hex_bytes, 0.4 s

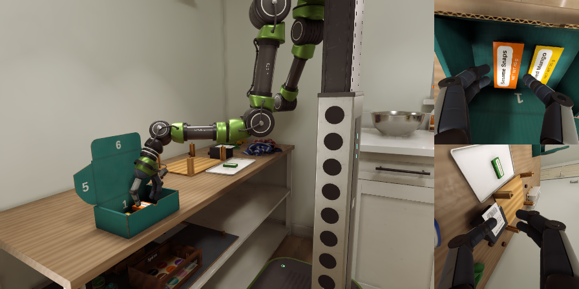R 157 213 1723, -61 54 -58, -41 -84 -35, 32, tips 0 -25 146, 12 24 147, -12 24 146. L -257 350 888, -9 99 5, -52 0 -85, 55, tips 0 37 145, 12 -36 146, -12 -36 147. Base. Camera 407, -1 18 98, 100 3 0

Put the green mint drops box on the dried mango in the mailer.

800800800800800800BF08008008008008008008008008008075D262789D7425318F5800800800800800800800800800800800800
